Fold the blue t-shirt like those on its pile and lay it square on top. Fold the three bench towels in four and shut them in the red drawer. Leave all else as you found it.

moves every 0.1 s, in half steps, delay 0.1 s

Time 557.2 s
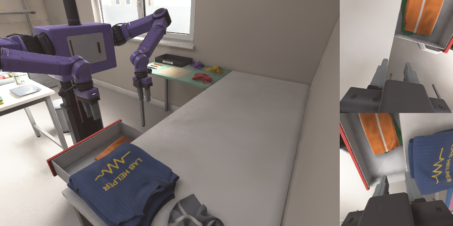C530 R418605428507600495581491442039e342528393 L470614487507600494416509553038e490518560

R500454487 L583474516
R500456487502500503500 L588476516501496502500
R500458487 L591476516501496502500
R501460489501500504500 L595478515502496503500
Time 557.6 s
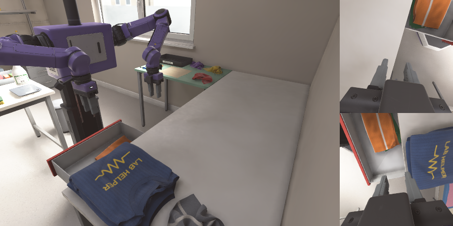C530 R418597426506600496581493442039e339525394 L485609490505600496415507552038e490519568

R501462489 L599478517e502514526
R500466490502500503500 L603480516501498502500e503516520
R500468490 L606482516501496502500e504518512
R498470491502500503500 L611486516501496502500
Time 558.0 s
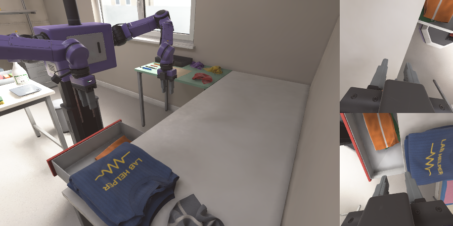C530 R418590424504600497581495442039e338523395 L503605493504600497414505551038e490521572

R498472491 L613486516502496503500
R498476491502500503500 L619488517
R498480491 L621488515501496502500
R499484493502500503500 L626490516503496500500
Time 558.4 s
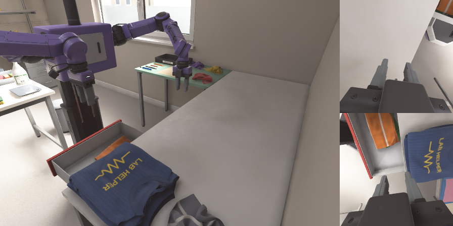C530 R418585422503600499582497442039e337521395 L524603496501600498413502549038e491524570

R498486494e500502500 L626492516
R498490497501500504500 L621496515501498502500
R498494497 L609498514
L589498510500498500500
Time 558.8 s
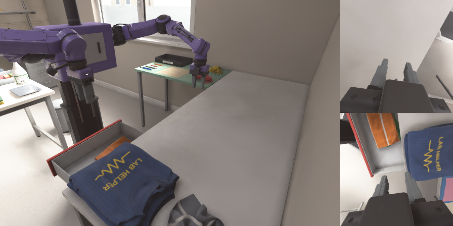C530 R417583421501600499582499442039e337521395 L546602499500600499412500547038e493528560

R499498498 L565500505502498499500
L537500502
hold
hold
